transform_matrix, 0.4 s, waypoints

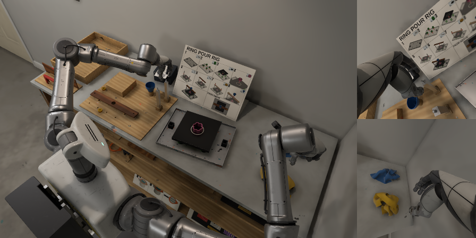R 567 -521 1203, 1 0 -100, 89 -45 0, 46, tips 14 20 134, 25 82 135, 6 82 135, -11 43 71. L 715 242 1064, 0 0 -100, -99 -11 0, 43, tips 14 -21 134, 25 -81 135, 7 -81 135, -11 -43 71. Base. Camera -76 -501 2002, 49 41 -77, 63 -77 0
right matrix: 0.454 0.891 0.006 0.567 0.891 -0.454 0.000 -0.521 0.003 0.005 -1.000 1.203; gripper: 0.046; thumb: 0.014 0.020 0.134; index: 0.025 0.082 0.135; middle: 0.006 0.082 0.135; ring: -0.011 0.043 0.071
left matrix: 0.107 -0.994 -0.001 0.715 -0.994 -0.107 -0.001 0.242 0.000 0.002 -1.000 1.064; gripper: 0.043; thumb: 0.014 -0.021 0.134; index: 0.025 -0.081 0.135; middle: 0.007 -0.081 0.135; ring: -0.011 -0.043 0.071
base: 0.000 0.000 0.000

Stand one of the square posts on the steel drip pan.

right matrix: 0.454 0.891 0.005 0.567 0.891 -0.454 0.000 -0.521 0.003 0.004 -1.000 1.202; thumb: 0.013 0.020 0.134; index: 0.025 0.081 0.136
left matrix: 0.107 -0.994 -0.001 0.716 -0.994 -0.107 -0.001 0.242 0.000 0.002 -1.000 1.064; gripper: 0.054; thumb: 0.011 -0.003 0.135; index: 0.020 -0.099 0.137; middle: 0.006 -0.057 0.113
